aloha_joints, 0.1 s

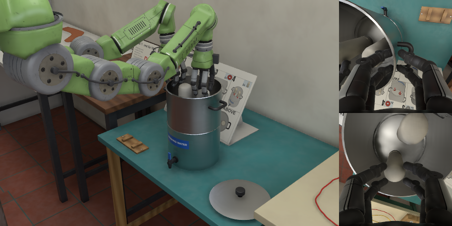R joints -17 61 -1 57 112 158 93, 657 -18 300, 0 0 -100, 81 59 0, 30, tips 19 -23 146, 18 23 146, -18 23 146, -18 -24 147. L joints -4 24 61 29 134 143 54, 625 119 290, 4 -17 -98, -22 96 -17, 7, tips 18 12 146, 18 -11 147, -18 -10 147, -18 11 147. Torso joints 737. Base. Camera -88 -1033 886, 45 76 -47, 85 -53 -3
[-0.069, 0.417, 1.061, 0.506, 2.336, 2.498, 0.945, 0.05, 0.018, 0.012, 0.146, 0.018, -0.011, 0.147, -0.018, -0.010, 0.147, -0.018, 0.011, 0.147, -0.302, 1.064, -0.018, 0.990, 1.952, 2.751, 1.620, 0.24, 0.019, -0.023, 0.146, 0.018, 0.023, 0.146, -0.018, 0.023, 0.146, -0.018, -0.024, 0.147, 0.737, 0.000, 0.000, 0.000]

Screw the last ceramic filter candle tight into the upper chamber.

[-0.069, 0.417, 1.061, 0.506, 2.337, 2.498, 0.945, 0.00, 0.018, 0.008, 0.146, 0.018, -0.006, 0.147, -0.018, -0.005, 0.147, -0.018, 0.006, 0.147, -0.301, 1.040, 0.042, 0.941, 1.978, 2.722, 1.174, 0.29, 0.019, -0.026, 0.146, 0.018, 0.027, 0.147, -0.018, 0.026, 0.146, -0.018, -0.028, 0.147, 0.737, 0.000, 0.000, -0.001]
